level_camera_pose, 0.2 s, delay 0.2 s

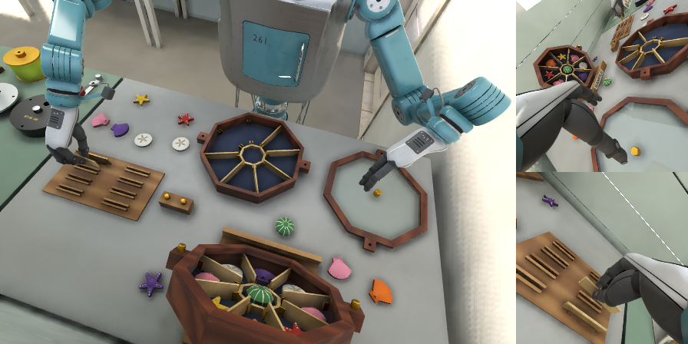R -407 559 385, 0 100 0, -31 0 -95, 0, tips 15 41 124, 20 54 125, 4 54 126. L 335 496 329, 0 100 0, 87 0 50, 96, tips 15 12 123, 21 -106 124, 4 -106 125. Base. Camera 629, 6 84 54, 100 -7 0
R398640346500600500469500405000t500500500i500500500m500500500 L584624332500600500587500550096t500500500i500500500m500500500 B500500500

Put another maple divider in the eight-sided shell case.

R420633353498600498460497408000t502517494i500491497m500495498
